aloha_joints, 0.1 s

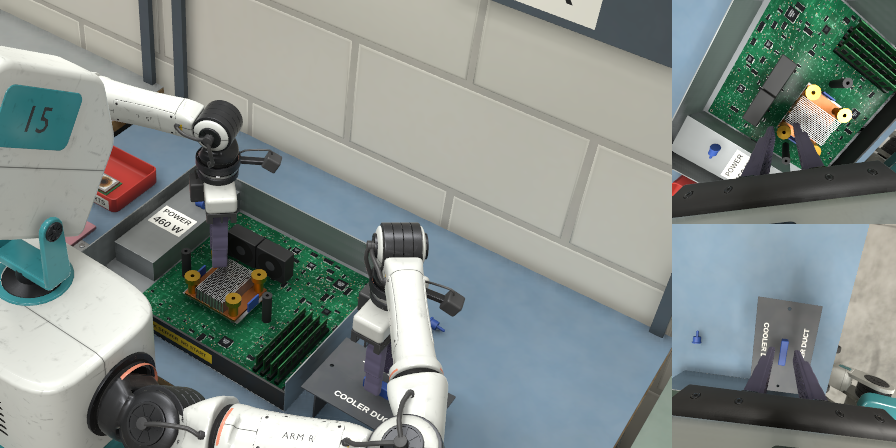R joints 134 71 -116 113 -72 100 -52, 378 -356 81, 0 0 -100, -100 -3 0, 35. L joints 109 14 -96 86 -72 90 27, 453 17 53, 0 0 -100, -71 -71 0, 34. Torso joints 216. Base. Camera -529 -819 1265, 64 40 -66, 58 -81 7
[1.896, 0.238, -1.669, 1.503, -1.254, 1.575, 0.463, 0.27, 2.344, 1.246, -2.032, 1.968, -1.252, 1.741, -0.905, 0.27, 0.216, 0.000, 0.000, 0.000]

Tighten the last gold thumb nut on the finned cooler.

[1.923, 0.236, -1.704, 1.504, -1.225, 1.549, 0.916, 0.27, 2.344, 1.247, -2.032, 1.969, -1.252, 1.741, -0.905, 0.27, 0.216, 0.000, 0.000, 0.000]
